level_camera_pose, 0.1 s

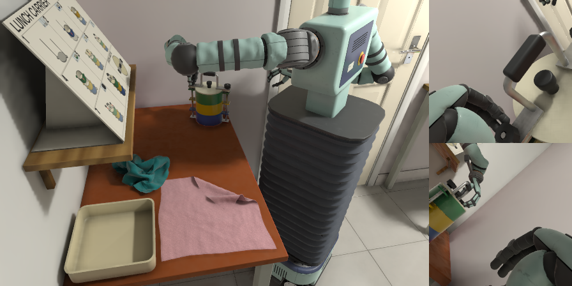R 284 633 1355, -72 70 6, -69 -72 6, 22, tips 13 22 105, 18 56 106, 4 56 105. L -92 566 1218, 0 100 0, -37 0 -93, 25, tips 14 -21 105, 18 -58 105, 3 -59 106. Base. Camera 753, 1 59 80, 100 -1 0
R571658589428570506431428506022t500500500i500500500m500500500 L477641555500600500463500407025t500500500i500500500m500500500 B500500500

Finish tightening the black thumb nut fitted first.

R571658589428570505431428506021i499500499 L477642555499600499498499400032t500504500i499496500m500497500
